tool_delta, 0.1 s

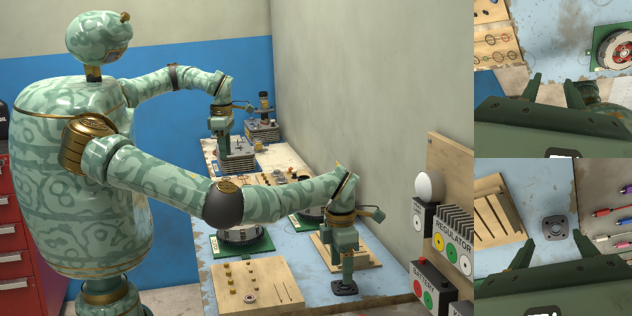R 195 631 1056, 1 100 1, 12 1 -99, 76. L -72 475 1527, 0 100 0, -21 0 -98, 45. Base. Camera 1519, -2 31 95, 100 7 0

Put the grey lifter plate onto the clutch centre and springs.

R505505505499501501500 L500500500 B500500500
